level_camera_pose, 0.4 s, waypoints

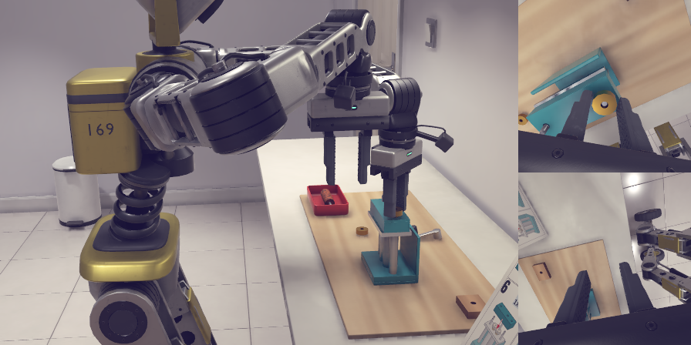R 121 289 924, 0 100 0, -100 0 -5, 36. L 240 421 1140, 0 100 1, -63 1 -78, 31. Base. Camera 581, -1 29 96, 100 3 0
R530572481500600500400500495036 L560605535500600501437501422031 B500500500

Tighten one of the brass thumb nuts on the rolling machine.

L560605535500600501528501404031
